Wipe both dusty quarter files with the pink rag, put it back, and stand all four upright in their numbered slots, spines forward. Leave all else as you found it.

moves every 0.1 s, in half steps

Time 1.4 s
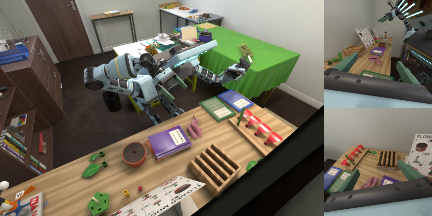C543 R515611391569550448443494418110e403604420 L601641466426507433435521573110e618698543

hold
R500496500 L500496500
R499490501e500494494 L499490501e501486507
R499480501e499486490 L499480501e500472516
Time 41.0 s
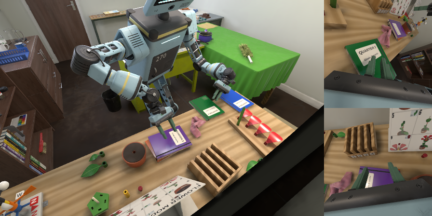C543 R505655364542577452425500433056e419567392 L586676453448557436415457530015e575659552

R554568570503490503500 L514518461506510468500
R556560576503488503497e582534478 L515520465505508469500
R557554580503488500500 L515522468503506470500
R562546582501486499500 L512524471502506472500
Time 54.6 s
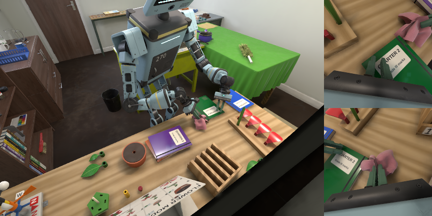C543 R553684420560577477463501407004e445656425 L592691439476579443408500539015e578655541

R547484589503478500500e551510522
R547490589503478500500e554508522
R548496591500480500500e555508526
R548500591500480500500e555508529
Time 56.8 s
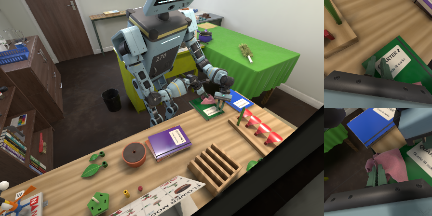C543 R579690479564576501502500400004e476659442 L592691439476579443408500539015e578655541

R491504508
R511502467
R522504443
R520504445
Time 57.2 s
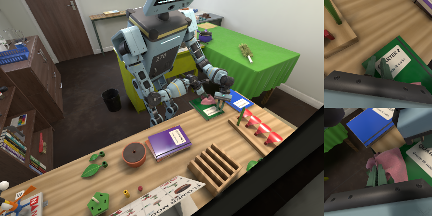C543 R580690475564577501502500400004e477658440 L592691439476579443408500539015e578655541

R500502482
R477504526
R467504550
R469502546500500503500
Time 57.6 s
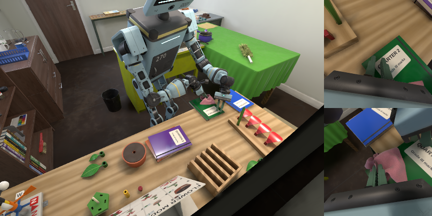C543 R577690478564576501502500400004e475659440 L592691439476579443408500539015e578655541

R488502508
R511504467
R521504442500500500500
R517502447
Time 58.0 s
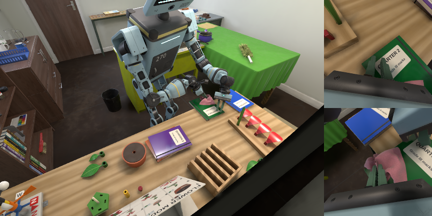C543 R577690474564577501502500400004e475658438 L592691439476579443408500539015e578655541

R500502484
R479502527
R467502550
R471502542500500503500
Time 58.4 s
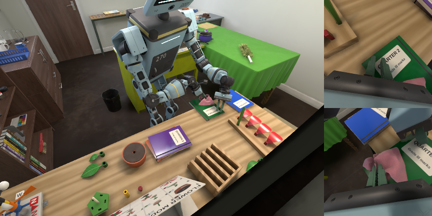C543 R574690476564577501502500400004e473658438 L592691439476579443408500539015e578655541

R501502492
R529504445500500500500
R527502446
R510502478
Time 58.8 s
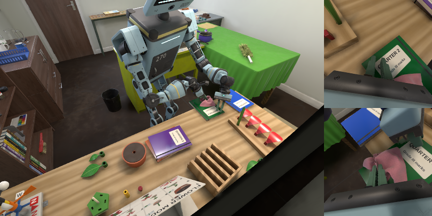C543 R577690470564577501502500400004e474657435 L592691439476579443408500539015e578655541

hold
hold
R499488496500502500500
R494470487500506500500
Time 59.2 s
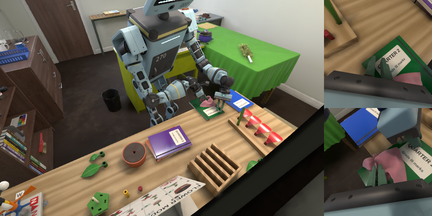C543 R577689470564577501501500400004e474656434 L592691439476579443408500539015e578655541

R485454465499510499500
R471448443499514499500e472494471
R462454424500516497500e460494464
R458466417501516499500e451492460
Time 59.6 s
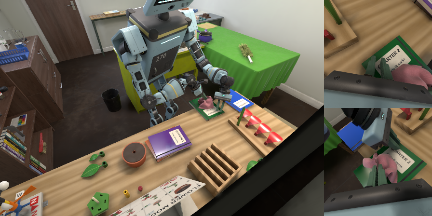C543 R571679458564576494492499400004e468655428 L592691439476579443408500539015e578655541

R454478412500516500500e449490460
R453486411499518501500e444488461
R452494409500520500500e441488464
R453498408500520500500e440486468
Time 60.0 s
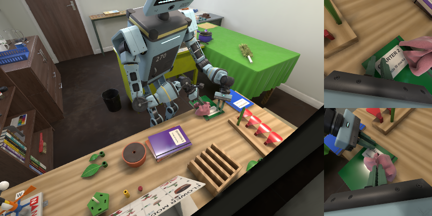C543 R560675439563576486479499402004e456652420 L592691439476579443408500539015e578655541

R453506408500520500500e439484474
R452512409500520500500e441484475
R450520411500520503500e442484479
R453528414500522503500
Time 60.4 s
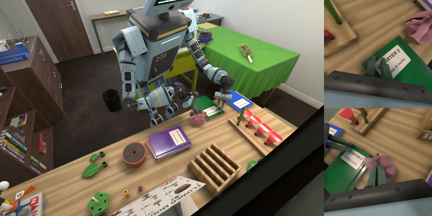C543 R549678420560577477465499407004e443649415 L592691439476579443408500539015e578655541

R457536418501522501500
R460548428501522501500
R468550446501518501500
R478550466501512501500
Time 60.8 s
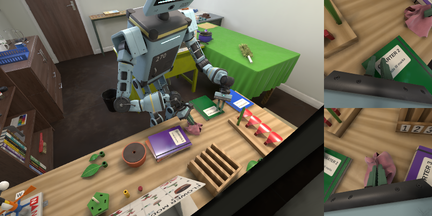C543 R541687405555578469451500413004e434647414 L592691439476579443408500539015e578655541

R488540481501508501500
R495532491500506500500
hold
R500506500
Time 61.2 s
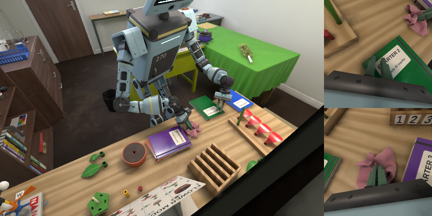C543 R539693402553578466447500415004e433648416 L592691439476579443408500539015e578655541

hold
hold
R500500500501500501540
R500500500501500501540
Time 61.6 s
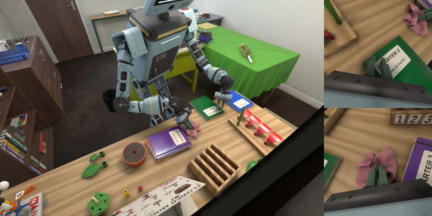C543 R539693403553578467447500415015e433648416 L592691439476579443408500539015e578655541

R501500499500500500538
hold
hold
hold
R500498500
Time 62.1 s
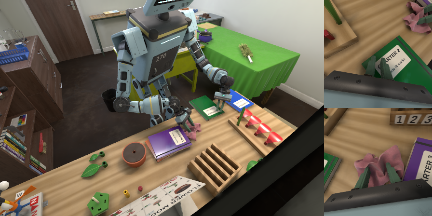C543 R539693402553578467447500415045e433648416 L592691439476579443408500539015e578655541

R496486504
R490466506
R481440512e485488489
R477424513e482484486 L500500503499500501500
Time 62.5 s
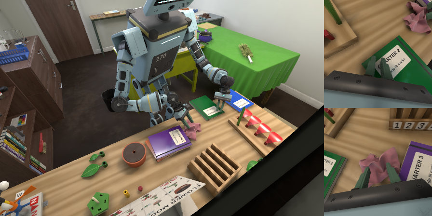C543 R536684405553578467447500415045e431647414 L592691439476578443408500539015e578655541

R481432512503498500500 L495474512491496511500
R488446508504494499500 L491444524482492522500
R494458502507492499500 L486434542473486532500
R497466500509490498500 L482440558468480542508
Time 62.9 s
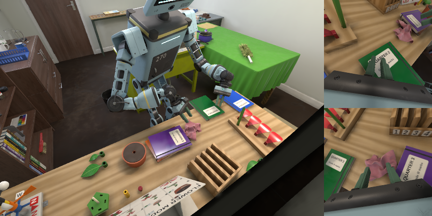C543 R533673406555579472451504413045e428642410 L590680446468564430406489533016e576658549

R496470496507490499500 L482454570469474546500
R498470494504490499500 L481464573472472546507
R499470493504490499500 L483478574477470547500
R499472493501490499500 L486486574481470548506
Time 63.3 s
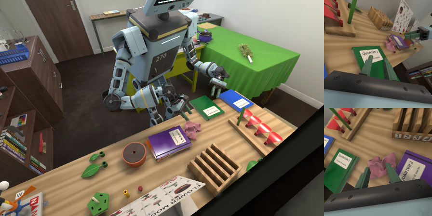C543 R533666405558579479457508410045e426637407 L586673461467538414409461517036e562664568

R496476493500490500500 L484494573487470552500
R496476493500490500500 L484502570488472553506
R498476491497490500500 L485510567491474553500
R499480493497492500500 L488518564495476555500
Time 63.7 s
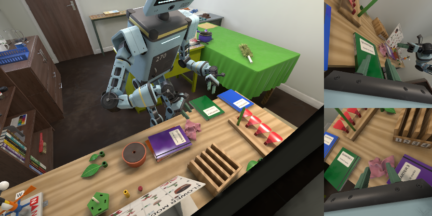C543 R532661403559579482464506407045e425633404 L583674477475520405429430504042e545665581

R498480491497492500500 L486524560497480556500
R498482491494492500500 L485532556498482558500
R499484493494494500500 L487540549498486558500
R499486493494494500500 L487550543495488558503
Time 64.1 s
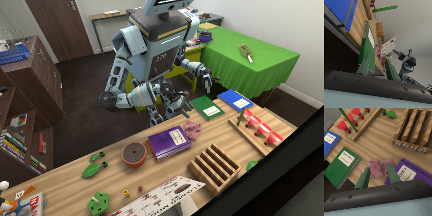C543 R532657401560578483469503405045e424630402 L581681488481509402465406498042e532664588

R499490493494494500500 L487560533495490555500
R500494494494496500500 L487566522496494549500
R501498499497498500500 L491556511496498538500
R501500499 L496540501499498523500
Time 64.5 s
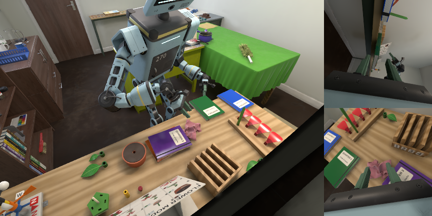C543 R532656400561577482472500404045e423629401 L579693493483501401497400500045e528664586

R501500499500498500500 L499522499501500510500
L499508499500500503500
hold
hold
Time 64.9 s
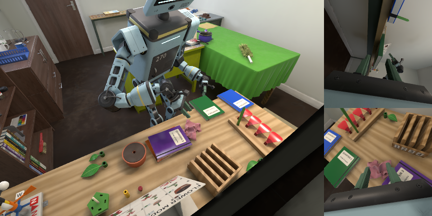C543 R532656400561577482472500404045e423628401 L579695492484500401500400500045e528665585

L498498491
L496496477501500499494
L494494457e495508473
L493494444500498500494e495510464
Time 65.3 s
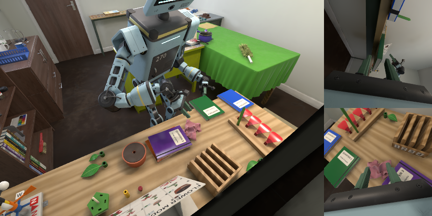C543 R532656400561577482472500404045e423628401 L578694486484501401500400499033e528665582

L491494439
L492498443500500500497
L493500456
L495500470
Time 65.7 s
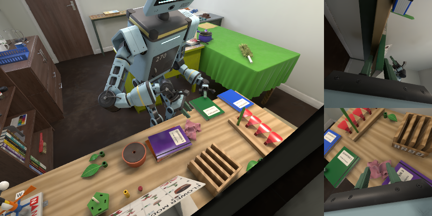C543 R532656400561577482472500404045e423628401 L576694475484500401500400500030e528667575

L497500484
hold
hold
L500500500500500500470
